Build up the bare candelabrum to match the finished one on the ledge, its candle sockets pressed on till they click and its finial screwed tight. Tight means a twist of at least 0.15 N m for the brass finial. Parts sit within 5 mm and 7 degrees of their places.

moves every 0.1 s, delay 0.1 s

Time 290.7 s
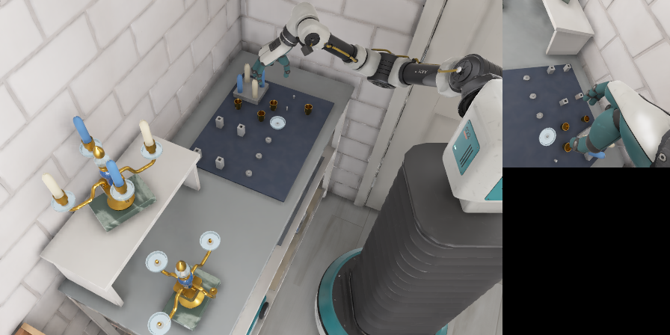C554 R514748517506600505402507481071t515503624i524590626m506590625r490540566l479540559e602737511

R502508499500497500500
R504520500499494500500
R506532502498492500500
R507539503498491501500
R508543504498490502500
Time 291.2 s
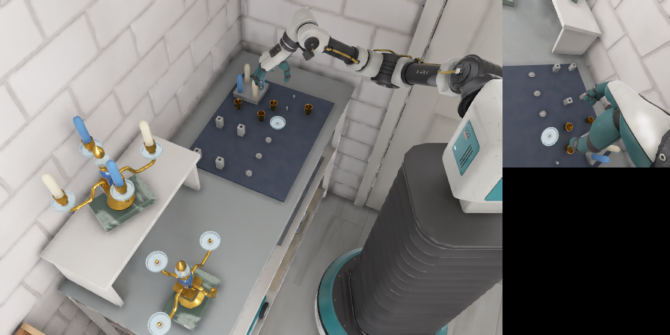C554 R515756517506600504404507474071t515503624i524590626m506590625r490540566l479540559e607738512

R509545505498491502500
R509544506498493503500
R508545506498495503500
R508545507499496503500
R507545507
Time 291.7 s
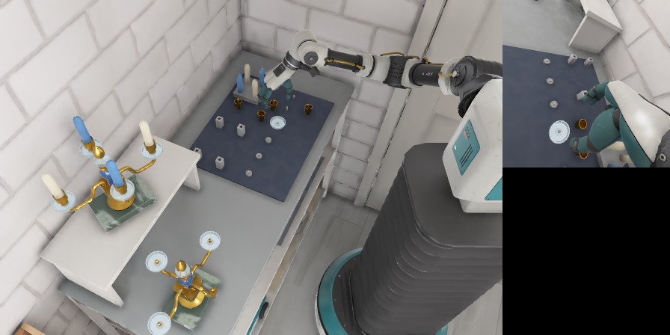C554 R519780520502600501408502460071t515503624i524590626m506590625r490540566l479540559e616742513

R505539506500499502500
R503533503
R501522501
R500513499
R500504498
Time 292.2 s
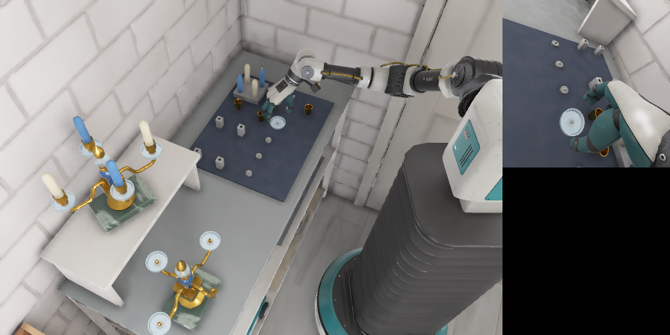C554 R521800523500600500409500458071t515503624i524590626m506590625r490540566l479540559e617747508

R501500498
hold
hold
R501503499
R501509500
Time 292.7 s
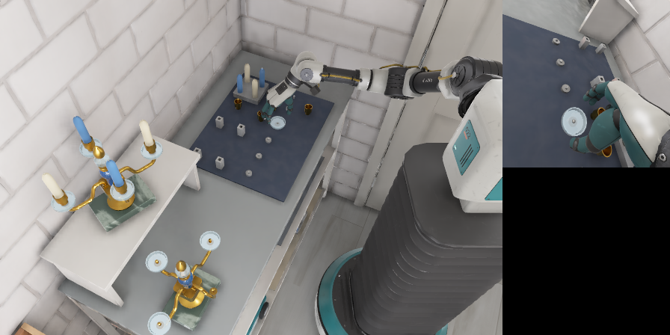C554 R521802523500600500409500458071t515503624i524590626m506590625r490540566l479540559e617748507

R501515500
R501516499
R501513498
R500507499
hold
